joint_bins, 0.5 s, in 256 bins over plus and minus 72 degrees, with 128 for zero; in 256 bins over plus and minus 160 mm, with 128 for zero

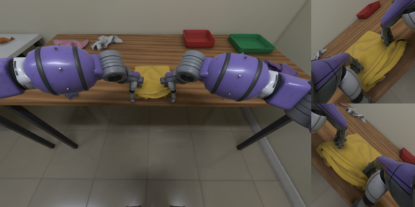R joints 102 36 -82 102 45 -69 57, 573 -65 29, -4 -1 -100, 97 23 -5, 85, tips 15 -3 124, 21 97 126, 4 97 125, -12 98 122. L joints 114 39 -97 103 50 -61 64, 573 90 30, -5 1 -100, -98 20 5, 84, tips 15 3 124, 21 -96 125, 4 -96 126, -13 -97 122. Torso joints 342. Base. Head 0 52. Camera 185 0 435, 62 0 -78, 0 -100 0

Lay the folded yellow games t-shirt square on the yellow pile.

128 129 126 128 127 130 129 233 128 128 128 128 128 128 128 129 128 128 129 128 127 128 128 128 126 129 129 235 128 130 128 128 126 128 128 126 128 128 127 128 129 128 128 128 128 128
